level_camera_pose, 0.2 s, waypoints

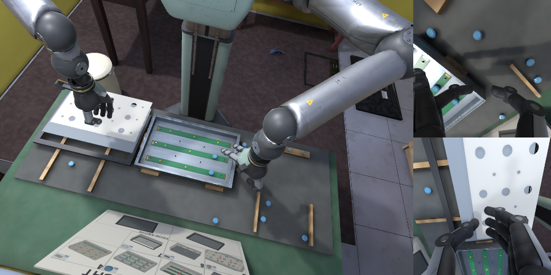R -275 661 410, 0 100 -1, 22 1 98, 10, tips 0 -15 145, 23 13 146, 0 13 146, -23 13 146. L 199 701 242, 1 100 0, 47 0 -88, 28, tips 0 24 129, 23 -101 131, 0 -22 131, -23 -102 129. Base. Camera 1608, 9 88 47, 99 -11 0
R431665353500600499522501598010t500500500i500500500m500500500r500500500 L550675311501600500547500412028t500500500i500500500m500500500r500500500 B500500500

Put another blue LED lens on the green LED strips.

R431665352500600499522501598010t500499501i500501500m500501500r500501500 L559675302501600500533499406028i500498499r500499499
